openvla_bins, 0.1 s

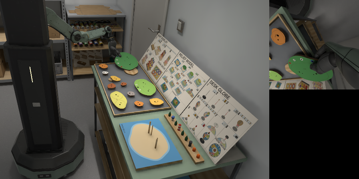R -128 -280 2003, 67 58 -47, -21 75 63, 3, tips 20 47 148, 26 69 150, 6 68 149, -16 67 145. Base. Camera 904, 8 -84 -54

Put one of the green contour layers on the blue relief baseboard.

128 124 117 127 125 125 0 128 128 128 128 128 128 128 128 128 128 128 128 128 128 128
